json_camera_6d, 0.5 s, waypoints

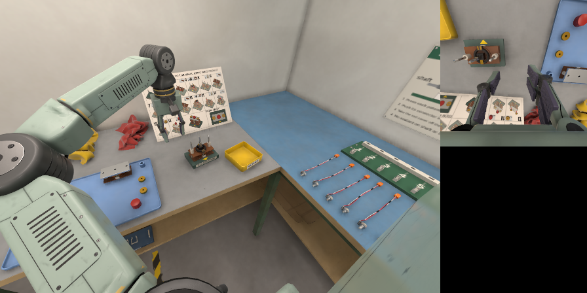R -172 -51 611, -1 76 65, -86 33 -40, 53. Base. Camera 1319, 0 -76 -65
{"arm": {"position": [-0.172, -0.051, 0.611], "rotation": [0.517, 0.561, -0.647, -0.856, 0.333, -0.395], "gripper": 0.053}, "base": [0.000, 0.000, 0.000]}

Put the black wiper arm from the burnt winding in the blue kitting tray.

{"arm": {"position": [-0.086, -0.076, 0.628], "rotation": [0.539, 0.553, -0.636, -0.842, 0.355, -0.406], "gripper": 0.031}, "base": [0.000, 0.000, 0.000]}
